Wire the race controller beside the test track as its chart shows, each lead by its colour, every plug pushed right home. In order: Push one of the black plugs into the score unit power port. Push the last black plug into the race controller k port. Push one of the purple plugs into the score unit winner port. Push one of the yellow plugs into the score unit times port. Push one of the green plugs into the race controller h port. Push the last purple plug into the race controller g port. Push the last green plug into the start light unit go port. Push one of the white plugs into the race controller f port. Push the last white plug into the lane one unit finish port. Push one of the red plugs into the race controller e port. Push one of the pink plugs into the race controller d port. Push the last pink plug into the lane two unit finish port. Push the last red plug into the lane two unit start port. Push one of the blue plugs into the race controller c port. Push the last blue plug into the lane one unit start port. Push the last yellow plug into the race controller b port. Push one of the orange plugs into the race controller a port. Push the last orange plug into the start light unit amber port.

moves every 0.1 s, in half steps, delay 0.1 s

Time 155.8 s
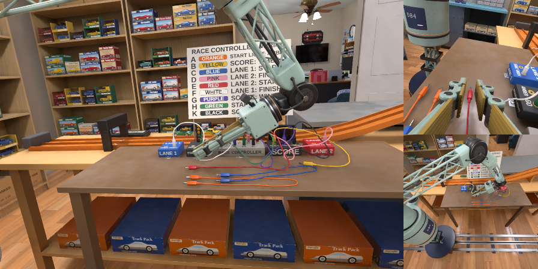C515 R495565427412547506507500600020e494437398

hold
hold
hold
R496506502
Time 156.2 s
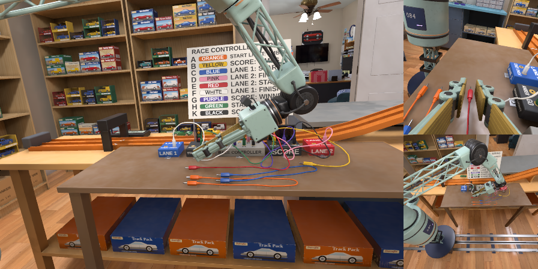C515 R495566427412547506507500600020e494438398

R493512503
R488522503
R488526503500502500500
R490526502
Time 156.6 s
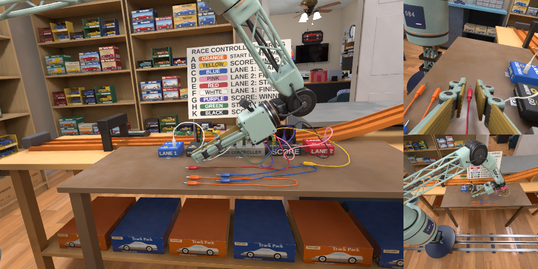C515 R494568427412547506507500600020e494439398

R492522502
R494516501
R498510501
R500504500
